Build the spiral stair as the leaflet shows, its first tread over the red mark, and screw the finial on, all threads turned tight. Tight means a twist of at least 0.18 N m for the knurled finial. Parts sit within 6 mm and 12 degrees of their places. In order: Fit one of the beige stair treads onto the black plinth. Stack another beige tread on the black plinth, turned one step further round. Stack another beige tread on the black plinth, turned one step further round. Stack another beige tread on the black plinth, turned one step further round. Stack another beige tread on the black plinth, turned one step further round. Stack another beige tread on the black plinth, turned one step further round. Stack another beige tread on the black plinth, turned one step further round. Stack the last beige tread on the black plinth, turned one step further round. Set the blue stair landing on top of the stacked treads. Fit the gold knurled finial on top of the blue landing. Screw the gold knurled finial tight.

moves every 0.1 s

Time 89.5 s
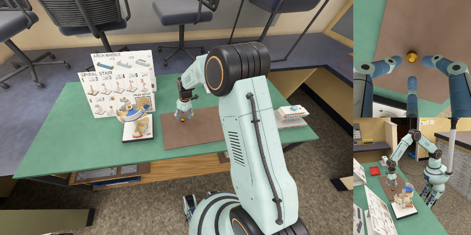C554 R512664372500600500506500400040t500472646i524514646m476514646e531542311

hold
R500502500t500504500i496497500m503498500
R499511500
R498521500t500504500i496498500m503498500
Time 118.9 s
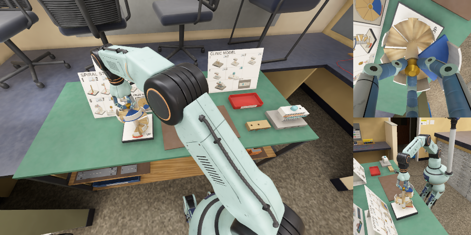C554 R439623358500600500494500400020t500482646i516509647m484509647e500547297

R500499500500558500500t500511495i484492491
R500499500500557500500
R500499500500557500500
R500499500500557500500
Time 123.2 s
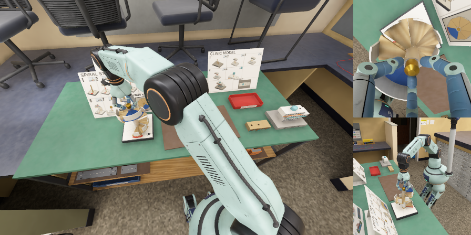C554 R439623358500600500572500569033t500476646i521512647m479512647e500547297

R500500500500443500500
R500500500500443501500
R500500500500443501500
R500500500500442500500
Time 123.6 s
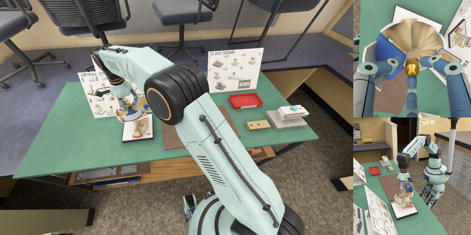C554 R439623358500600500493500600033t500476646i521512647m479512647e500546297

R500500500501442500500
R500500500501442500500
R500500500500443500500
R500500500500443500500
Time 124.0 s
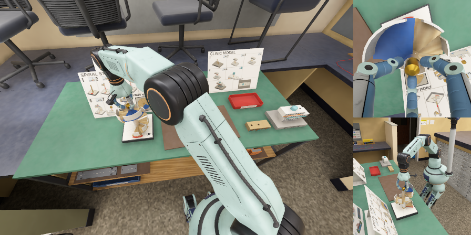C554 R439623358500600500419500558033t500476646i521512647m479512647e500546297

R500500501500442500500
R500500500500443500500
R500500500500443500500
R500500500501442500500
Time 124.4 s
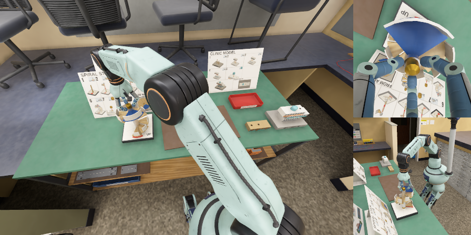C554 R439623358500600500403500474033t500476646i521512647m479512647e500547297

R500500500501443500500
R500500500500443500500
R500500500500443500500
R500500500500443500500
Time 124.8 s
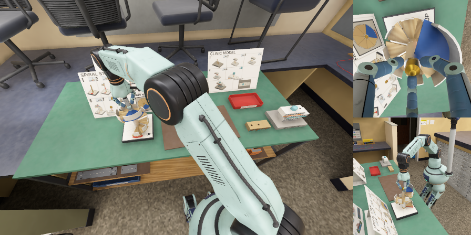C554 R439623358500600500458500409033t500476646i521512647m479512647e500547297

R500500500500442500500
R500500500500442501500
R500500500500446501500
R500499500501467500500
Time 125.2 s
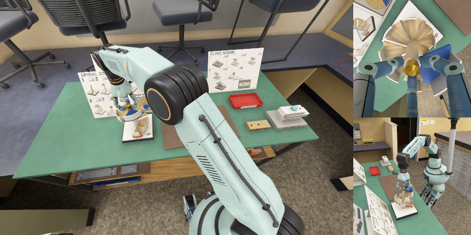C554 R439623358500600500536500407033t500476646i521512647m479512647e500547297

R500500500501489500500
hold
R500500500
Rt500505500i495497500m505497500
hold
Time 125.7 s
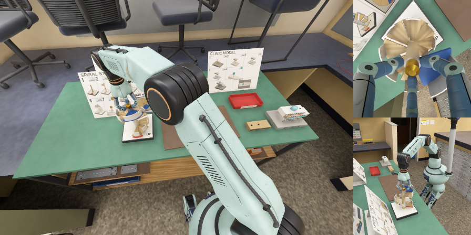C554 R439623358500600500540500408031t500477647i520511647m480512647e500546297

Rt500505500i495497500m505497500
Rt500505500i495497499m505497499
Rt500501500i498499499m502499499
Rt500506497i491495495m509495495
Rt500512494i484491491m517490491
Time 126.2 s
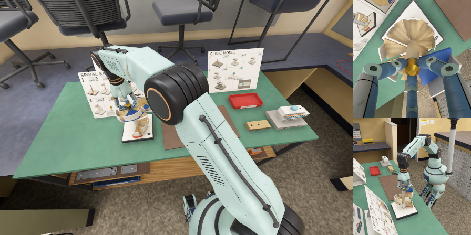C554 R439623358500600500540500408022t500481647i517509647m483510647e500546297

Rt500516492i479488487m521488487
R500500500500504500500
R500499500500523500500m520488488
R500499500499543500500
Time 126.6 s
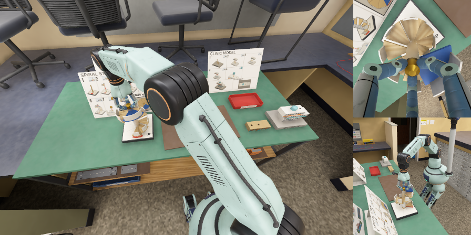C554 R439623358500600500526500403020t500482646i516508646m485509646e500546297

R500499500499551500500i479490488
R500499500500553500500
R500499500500554500500
R500499500500554500500
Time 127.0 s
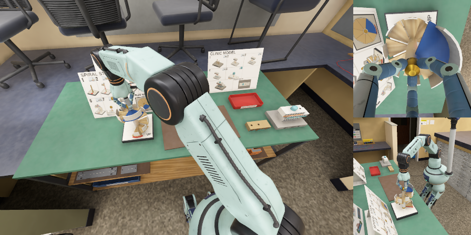C554 R439623358500600500448500414020t500482646i516508646m485509646e500546297

R500499500499553499500
R500499500499554500500
R500499500500554500500
R500499500500554500500
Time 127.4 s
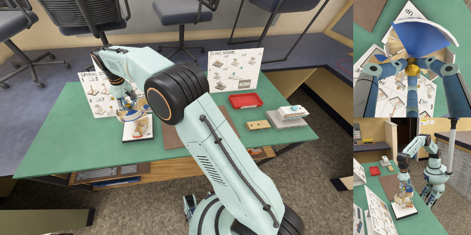C554 R439623358500600500402500479020t500482646i516508646m485509646e500546297

R500499500499554500500
R500499500499554500500
R500499500500554500500
R500499500500553500500m518487488
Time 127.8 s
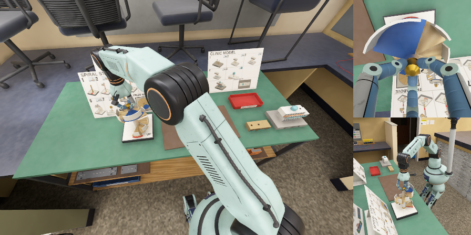C554 R439624358500600500418500558020t500482646i516508646m485510646e500546297

R500499500499553500500
R500499501499554500500
R500499500500554500500
R500499500500555500500
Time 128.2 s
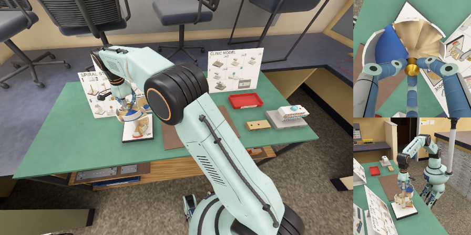C554 R439624358500600500486500599020t500482646i516508646m485509646e500546297

R500499500500554500500
R500499500500553500500
R500499500500554500500
R500499501500553500500
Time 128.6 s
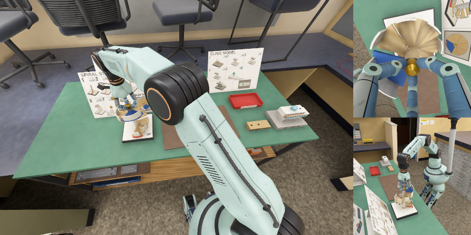C554 R439624358500600500563500578020t500482646i516508646m485510646e500546297

R500499501499548500500i478492488m517486489
R500499500500543500500
R500499500500540500500t500515492i477495489m516483489
R500499500500539500500
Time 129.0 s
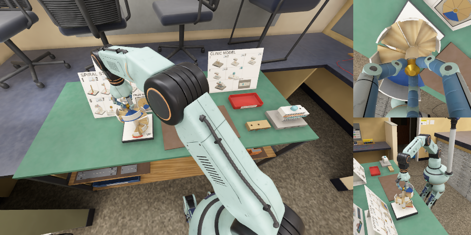C554 R439624358500600500598500521020t500482646i517506646m486511646e500546297

R500499501500539500500
R500499500500539500500
R500499500499540500500i476496488m516482488
R500499500499537500500
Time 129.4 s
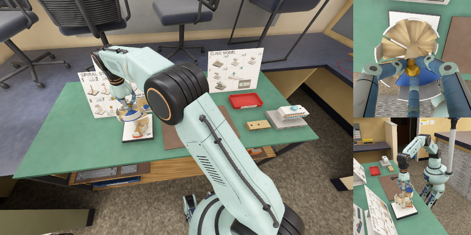C554 R439624358500600500593500463019t500483646i517504646m487513646e500546297

R501499500500523500500i475500488m513477488
R500499499500508500500i476504490m511475488
Rt501515492i476506490m511473488
hold
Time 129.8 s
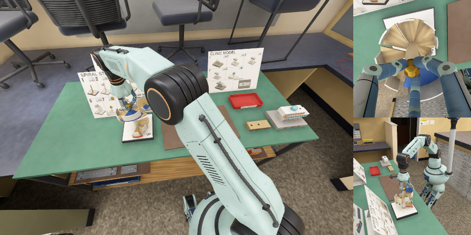C554 R439624358500600500583500445018t500483646i515502645m488515646e500547297

Rt501515492i476507490m510473487
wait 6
Rt500508497i487503496m506486495
Rt500501500i500499500m501500500
Rt500498500i502501500m498501500
Rt500496500i503503500m496501500
Rt500489500i509509500m489502500
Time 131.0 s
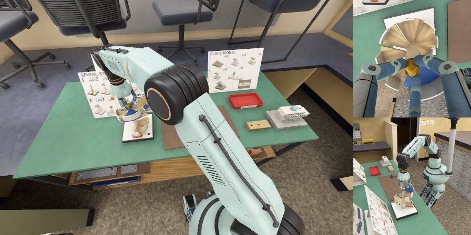C554 R439624358500600500583500445024t500480646i519502646m486516646e500547297

Rt500477500i521517500m478507500
Rt500482500i517516500m481505500
R500500500i510511500m488503500
Ri502504500m495500500
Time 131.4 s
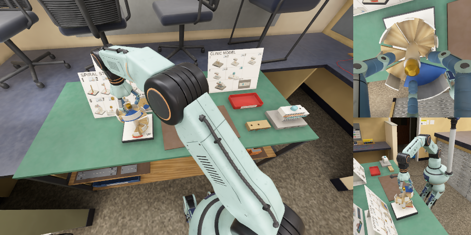C554 R439623358500600500583500444065t500459646i536519646m466521646e500546297

hold
hold
R500499500
R500491500i500501500
R500477500
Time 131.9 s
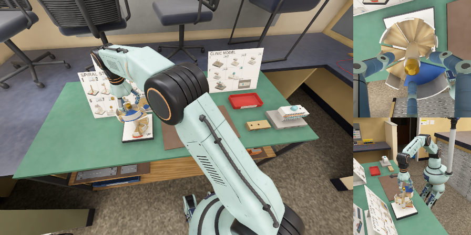C554 R439622358500600500583500444066t500459646i536520646m465521646e500546297

R506463494
R515453485
R520455480
R520466481
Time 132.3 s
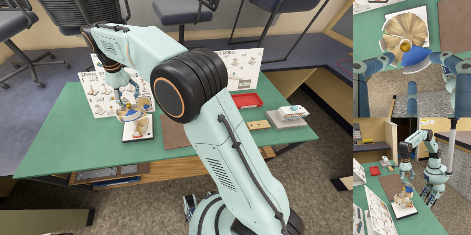C554 R444604353499600500583501444067t500459646i536521646m465521646e506535291

R514480487
R505492494
R500499499
hold
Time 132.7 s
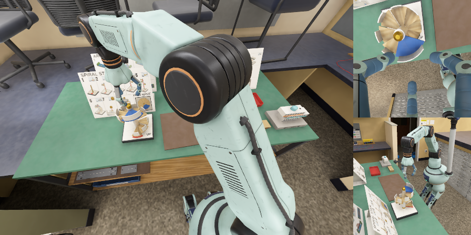C554 R448598349500600500583500444067t500459646i536521646m465521646e510530288

hold
hold
hold
R500501500
hold
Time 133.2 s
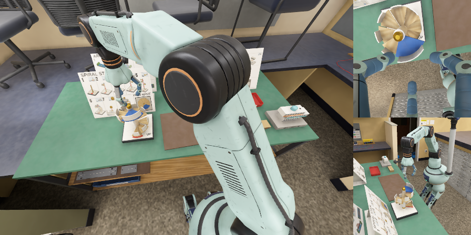C554 R448599349500600500583500444067t500459646i536521646m465521646e510531288

hold
hold
hold
hold
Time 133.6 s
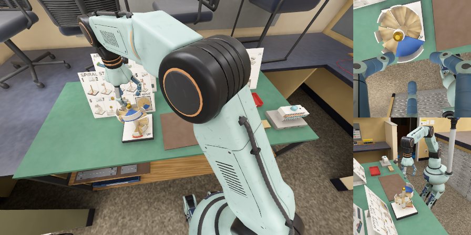C554 R448599349500600500583500444067t500459646i536521646m465521646e510531288

hold
hold
hold
hold
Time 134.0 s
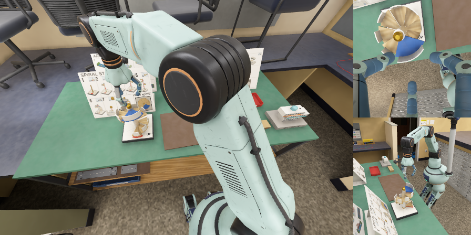C554 R448599349500600500583500444067t500459646i536521646m465521646e510531288

done
